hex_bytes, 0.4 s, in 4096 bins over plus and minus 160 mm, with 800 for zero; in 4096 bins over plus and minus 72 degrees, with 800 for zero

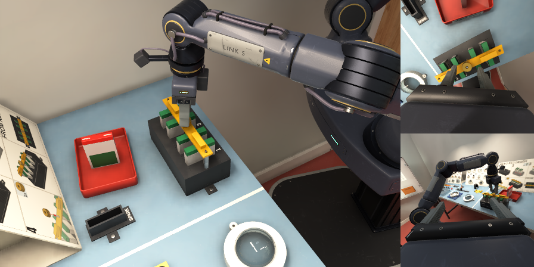R 242 418 875, -35 15 -92, -92 13 37, 110. L -52 598 620, -7 100 0, 5 0 100, 50. Camera 1603, -2 73 68, 100 3 0

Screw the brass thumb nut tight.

8008008008008008000007137F365E7F19CD8018C9
